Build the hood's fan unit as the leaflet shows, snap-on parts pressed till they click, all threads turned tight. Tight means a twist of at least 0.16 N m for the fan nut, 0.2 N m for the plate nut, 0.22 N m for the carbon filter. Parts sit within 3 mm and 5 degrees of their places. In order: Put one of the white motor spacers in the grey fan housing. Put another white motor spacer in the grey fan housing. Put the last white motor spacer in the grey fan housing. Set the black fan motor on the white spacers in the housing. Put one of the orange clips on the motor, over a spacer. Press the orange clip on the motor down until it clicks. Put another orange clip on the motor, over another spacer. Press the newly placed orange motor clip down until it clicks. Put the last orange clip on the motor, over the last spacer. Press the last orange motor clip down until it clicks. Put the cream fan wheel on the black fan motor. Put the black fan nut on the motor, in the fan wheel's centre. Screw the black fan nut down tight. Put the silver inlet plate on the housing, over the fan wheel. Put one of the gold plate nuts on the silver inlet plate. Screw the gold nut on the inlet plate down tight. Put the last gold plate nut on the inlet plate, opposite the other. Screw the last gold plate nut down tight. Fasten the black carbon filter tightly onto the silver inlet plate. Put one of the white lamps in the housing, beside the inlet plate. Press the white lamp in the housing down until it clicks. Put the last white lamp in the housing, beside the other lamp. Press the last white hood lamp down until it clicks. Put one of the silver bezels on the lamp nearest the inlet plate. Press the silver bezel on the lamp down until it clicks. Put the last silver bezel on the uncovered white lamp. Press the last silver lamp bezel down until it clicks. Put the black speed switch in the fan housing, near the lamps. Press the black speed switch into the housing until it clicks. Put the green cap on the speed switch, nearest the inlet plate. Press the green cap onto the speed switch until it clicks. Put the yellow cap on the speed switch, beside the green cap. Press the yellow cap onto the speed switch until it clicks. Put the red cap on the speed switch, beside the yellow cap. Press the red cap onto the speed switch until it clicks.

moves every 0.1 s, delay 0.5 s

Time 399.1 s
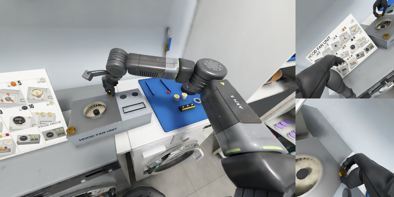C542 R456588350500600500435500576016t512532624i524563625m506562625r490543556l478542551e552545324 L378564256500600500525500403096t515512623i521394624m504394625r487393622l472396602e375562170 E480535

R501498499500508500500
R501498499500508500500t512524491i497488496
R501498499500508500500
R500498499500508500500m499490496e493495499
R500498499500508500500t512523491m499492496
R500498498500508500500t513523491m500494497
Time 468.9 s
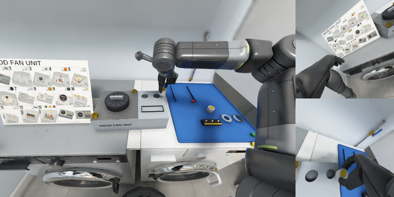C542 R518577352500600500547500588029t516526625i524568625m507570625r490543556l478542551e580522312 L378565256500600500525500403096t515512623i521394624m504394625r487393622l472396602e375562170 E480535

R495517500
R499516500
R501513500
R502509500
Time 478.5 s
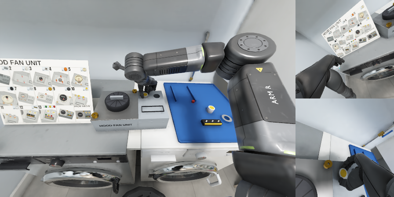C542 R501589352501600500547500588029t515525624i524568625m506569625r490540561l479540555e566526318 L378565256500600500525500403096t515512623i521394624m504394625r487393622l472396602e375562170 E480535

Rt500499500i500501500m501501500
R501498499t500499500i500502500m500502500
Rt500499500i500502500m500502500
Rt500498500i500503500m500503500
Rt500496500i500504500m500504500
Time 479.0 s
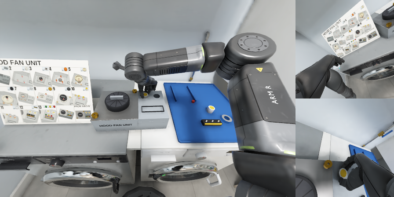C542 R501589352500600500547500588029t515525624i524568625m506569625r491540558l479540553e566526318 L378565256500600500525500403096t515512623i521394624m504394625r487393622l472396602e375562170 E480535

Rm500503500r500500501l500500501
Rr500500502l500500503
hold
R502496500r500500502l500500503
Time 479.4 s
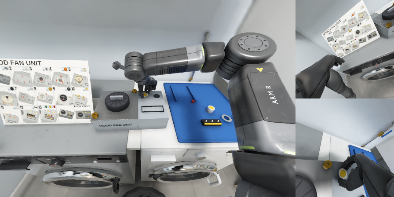C542 R500589353500600500547500588033t515523624i524570625m507571625r491540559l479540554e566526318 L378565256500600500525500403096t515512623i521394624m504394625r487393622l472396602e375562170 E480535

R502489500r500500502
R506485500t500498500i500502500m500502500r500500502l500500502
R511488499r500500502
R522494498r500500502
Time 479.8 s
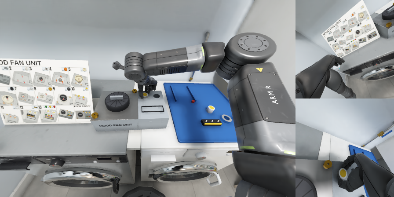C542 R501589352500600500547500588040t515520624i524574625m507574625r491540561l478540556e566526318 L378565256500600500525500403096t515512623i521394624m504394625r487393622l472396602e375562170 E480535

R533500498500501500500e529500493
R546503498500502500500r499500502l501499501e541502489
R554505497500503500500
R560505496
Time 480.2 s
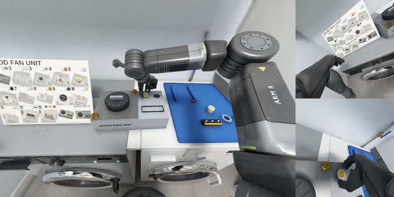C542 R502585353500600500547500588043t515518624i524576625m507576625r491540564l478540559e568525317 L378565256500600500525500403096t515512623i521394624m504394625r487393622l472396602e375562170 E480535

R562505496500502500500
R562505496500502500500e553517474
R561506497500503500500e552518470
R560506497500503500500
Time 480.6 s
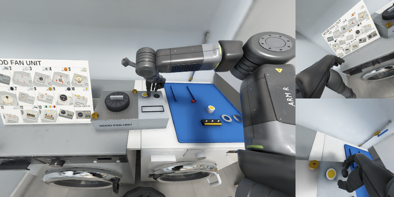C542 R515585352500600500548500588044t515518624i524576625m507576625r490540566l479539559e582526313 L378565256500600500525500403096t515512623i521394624m504394625r487393622l472396602e375562170 E480535

R560506497
R561505496500502499500
R561506496500503499500
R561505497
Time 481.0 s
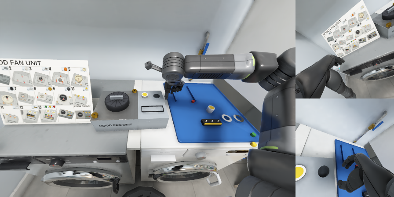C542 R538588350500600500551500586044t515518624i524576625m507576625r490540566l479539560e603532304 L378564256500600500525500403096t515512623i521394624m504394625r487393622l472396602e375562170 E480535

R561506497500503500500
R559506497
R556506497500503500500
R547504498
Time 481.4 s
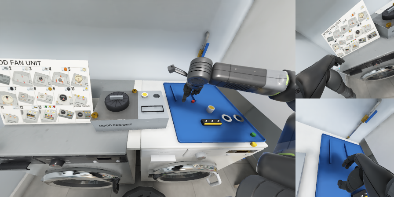C542 R561590349500600500553500585044t515518624i524576625m507576625r490540566l479539560e620545289 L378564256500600500525500403096t515512623i521394624m504394625r487393622l472396602e375562170 E480535

R536504499500502499500e506523478
R523504500
R511506500
R504507500
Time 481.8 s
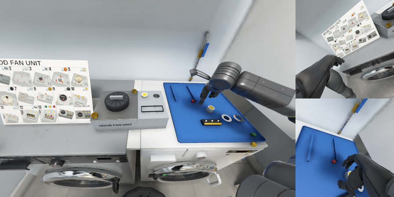C542 R584592347499600500556500583044t515518624i524576625m507576625r490540566l479539560e630560273 L378564256500600500525500403096t515512623i521394624m504394625r487393622l472396602e375562170 E480535

R501505500
R500503501
hold
hold
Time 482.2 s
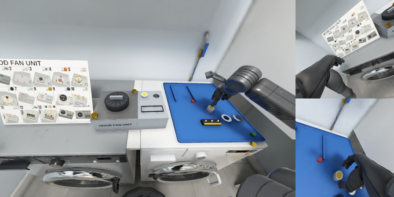C542 R597594347500600500558500582044t515518624i524576625m507576625r490540566l479539560e631567267 L378564256500600500525500403096t515512623i521394624m504394625r487393622l472396602e374562170 E480535

hold
hold
hold
R498500501
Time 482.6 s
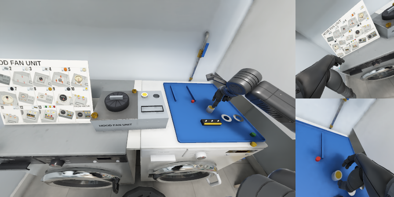C542 R598596347500600500558500582044t515518624i524576625m507576625r490540566l479539560e632567266 L378564256500600500525500403096t515512623i521394624m504394625r487393622l472396602e375562170 E480535

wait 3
R500504501
R500510501
R500516501
R499517501
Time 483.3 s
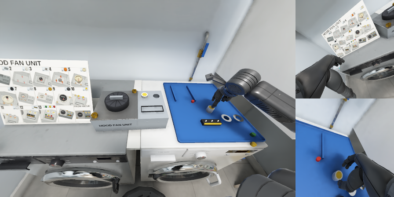C542 R597597347500600500558500581044t515518624i524576625m507576625r490540566l479539560e631567267 L378564256500600500525500403096t515512623i521394624m504394625r487393622l472396602e375562170 E480535

R500514501
R500510501t500503500i500498500m500497500
R500507500t500505500i500495500m500495500
R499504500m500495500
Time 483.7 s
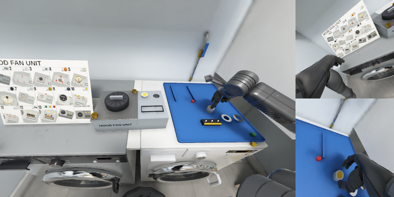C542 R597600347500600500558500582044t515518624i524576625m507576625r490540566l479539560e632567266 L378564256500600500525500403096t515512623i521394624m504394625r487393622l472396602e375562170 E480535

Rt500504500i500496500m500495500
Rt500504500i500496500m500495500
R500500501t500504500i500496500m500495500
Rt500499500i500496500m500501500
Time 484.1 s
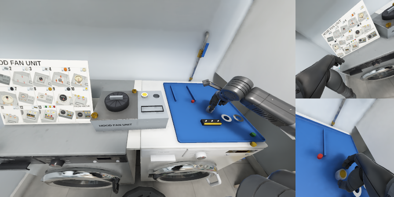C542 R597605347500600500558500581039t515520624i524574625m507574625r490540566l479539560e632568265 L378564256500600500525500403096t515512623i521394624m504394625r487393622l472396602e375562170 E480535

Ri500496501m500501500
Ri500498500
Rt500507499i499500499m500496499r500501499l500500499
Rt500510499i499499499m500495499r500500497l500500497
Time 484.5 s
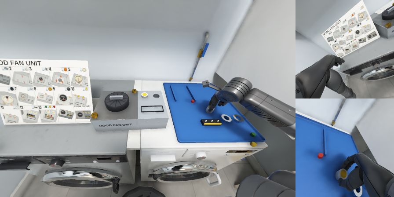C542 R597605347500600500558500582031t515523625i524568625m507569626r490540566l479539560e632568265 L378564256500600500525500403096t515512623i521394624m504394625r487393622l472396602e375562170 E480535

Rt500506499i499500500m500497499
R499496500t500505499i500498500m499497499r500500497l501500497
R499490501t500506499i500497499m499496499r500500497l501501498
R494485501l501501498
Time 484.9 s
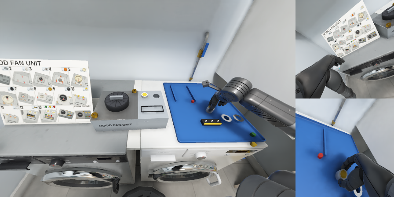C542 R597605347500600500558500581031t515522624i524567625m507569625r490540566l479539560e632568265 L378564256500600500525500403096t515512623i521394624m504394625r487393622l472396602e375562170 E480535

R487485502m500496499r500501498l500501498
R475486502r500501498
R463486504l500501498
R452484505499500500500t500507499r500501498
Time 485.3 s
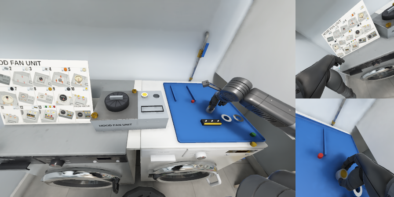C542 R597604347500600500558500581030t515524624i524567625m506569625r490540562l479539556e632568265 L378564256500600500525500403096t515512623i521394624m504394625r487393622l472396602e375562170 E480535

R445482506
R442481506t500508498r500501499e473455544
R442481506t500509498i500496499m500495498r500501499l500500499
R443480505r500501498
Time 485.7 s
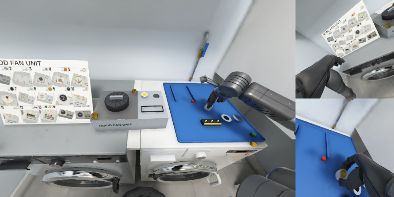C542 R589598348500600500558500581029t515524625i524567625m506569625r490541560l478541554e630562272 L378564256500600500525500403096t515512623i521394624m504394625r487393622l472396602e374562170 E480535

R443481505l500501499
R442481505r500501499l500501499e456464534
R442481505e452466531
R442480505e450469527
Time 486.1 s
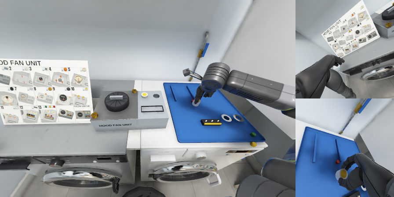C542 R567591350500600500558500581029t515524624i524567625m506569625r490542558l478541553e621545289 L378564256500600500525500403096t515512623i521394624m504394625r487393622l472396602e375562170 E480535

R443481505
R446482505
R452484504
R463489503
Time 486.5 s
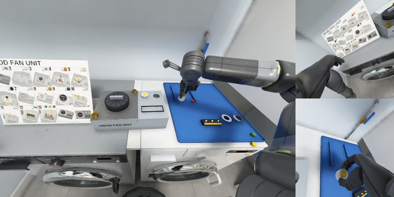C542 R545584352501600500558500581029t515524624i524567625m506569625r490543556l478542551e604531302 L378564256500600500525500403096t515512623i521394624m504394625r487393622l472396602e375562170 E480535

R475497502
R486505502
R494510501e494501503
R499512500e498502502
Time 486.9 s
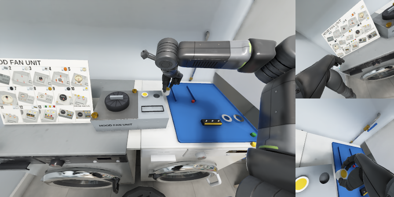C542 R524577354501600500558500581029t515524624i524567625m506569625r490543556l478542551e585523311 L378564256500600500525500403096t515512623i521394624m504394625r487393622l472396602e375562170 E480535

R500511499e499501501
R501509500
R501505500
R501503500
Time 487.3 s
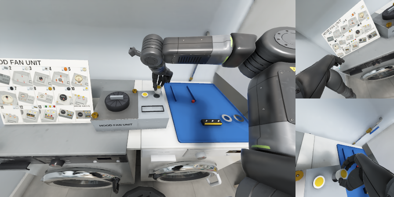C542 R517579355500600500558500581029t515524624i524567625m506569625r490543556l478542551e578522313 L378564256500600500525500403096t515512623i521394624m504394625r487393622l472396602e375562170 E480535

hold
hold
R502499500
hold
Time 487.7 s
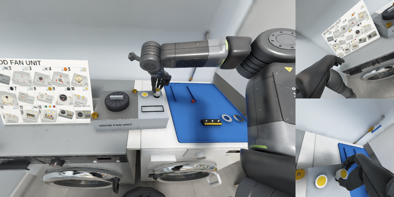C542 R517582355500600500558500581029t515524624i524567625m506569625r490543556l478542551e578523314 L378565256500600500525500403096t515512623i521394624m504394625r487393622l472396602e375562170 E480535

hold
hold
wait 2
R502499499
hold
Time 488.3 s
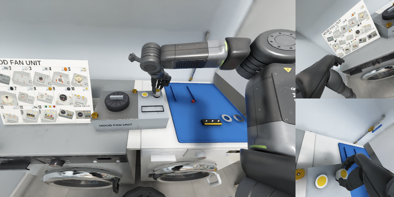C542 R517583355500600500558500581029t515524624i524567625m506569625r490543556l478542551e578523314 L378564256500600500525500403096t515512623i521394624m504394625r487393622l472396602e375562170 E480535

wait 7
R501500499
R501502499
R501504499
R501505499
hold
R501501500
hold
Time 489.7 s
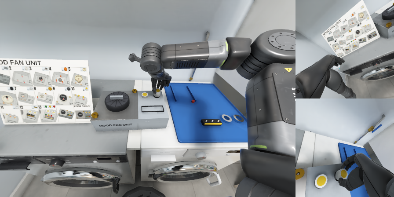C542 R517583354500600500558500581029t515524624i524567625m506569625r490543556l478542551e578523314 L378564256500600500525500403096t515512623i521394624m504394625r487393622l472396602e375562170 E480535

hold
hold
R501504500t501513497i498494499m500493498
R501508500t501518495i498491498m500491497
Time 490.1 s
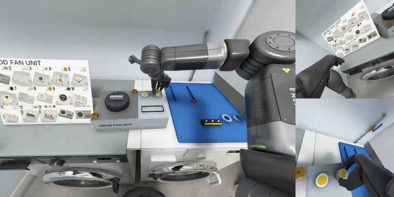C542 R517584354500600500558500581029t515524624i524567625m506569625r490543556l478542551e578524314 L378564256500600500525500403096t515512623i521394624m504394625r487393622l472396602e375562170 E480535

R501511500
R502510500t501514497i499493498m500493498
Rt500504499i500498499m500497499
Rt500499500i500501500m500501500
Rt500499500i500502500
R501500500t500498500i500502500m500502500
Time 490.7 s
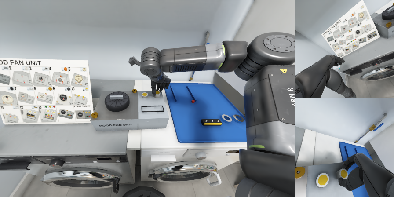C542 R517587354500600500558500581028t515525624i523567625m506569625r490543556l478542551e578525315 L378564256500600500525500403096t515512623i521394624m504394625r487393622l472396602e375562170 E480535

Rt500498500i500503500m500503500
Rt500497500
Rt500499500i500503500r500500501l500500501
R501498499r500499502l501498503
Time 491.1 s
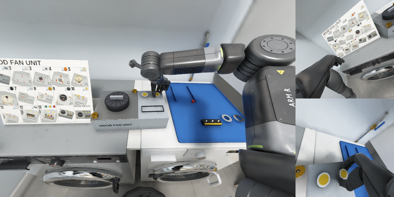C542 R517589354500600500558500581031t515523624i524568625m506570625r490543556l478542551e578526315 L378564256500600500525500403096t515512623i521394624m504394625r487393622l472396602e375562170 E480535

R501495499r500498506l501497504
R502491499t500503500i500498500m500497500r500498509l501498507
R502491499t500509500i500492500m500491500
R502493499t500512500i500489500m500488500
Rt500502499i500501500m500499499l500500501
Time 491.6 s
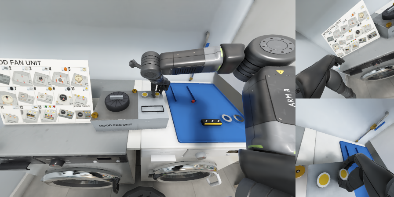C542 R517589354500600500558500581037t515520624i524572625m506573625r490543557l478542552e578526315 L378564256500600500525500403096t515512623i521394624m504394625r487393622l472396602e375562170 E480535

R501498500t501506498i500499499m500497498r500500498l500500499
Rt501513496i499494498m500493497r500500497l500500497
Rt502518495i499490498m500490497l501500497
R501500500t499495502i500502501m500502502r500500502l500500502
